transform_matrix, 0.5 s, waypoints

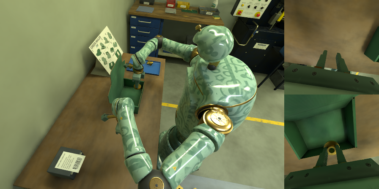R 446 -142 928, -1 -1 -100, -2 -100 1, 25. L 442 230 946, -1 -1 -100, -4 -100 1, 30. Base. Camera 345 559 1609, 6 -67 -74, -98 -16 7
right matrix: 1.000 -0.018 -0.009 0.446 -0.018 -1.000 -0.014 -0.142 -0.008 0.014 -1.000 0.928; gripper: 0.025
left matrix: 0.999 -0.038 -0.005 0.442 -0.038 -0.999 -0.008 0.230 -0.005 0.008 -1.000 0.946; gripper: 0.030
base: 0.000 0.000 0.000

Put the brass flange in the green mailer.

right matrix: 1.000 -0.018 -0.006 0.446 -0.018 -1.000 -0.004 -0.041 -0.006 0.004 -1.000 0.864; gripper: 0.001
left matrix: 0.999 -0.038 -0.005 0.442 -0.038 -0.999 -0.009 0.231 -0.005 0.009 -1.000 0.946
